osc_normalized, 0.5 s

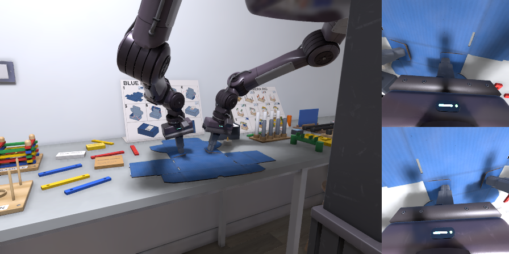R 525 5 25, 21 20 -96, 0 98 21, 0. L 526 132 26, 21 -20 -96, 0 98 -21, 0. Base. Camera -315 375 302, 93 -31 -21, -32 -95 1

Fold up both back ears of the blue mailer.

[-0.064, -0.098, 0.270, -0.044, -0.007, 0.001, 1.00, -0.066, 0.099, 0.267, 0.052, 0.002, 0.000, 1.00, 0.000, 0.000, 0.000]
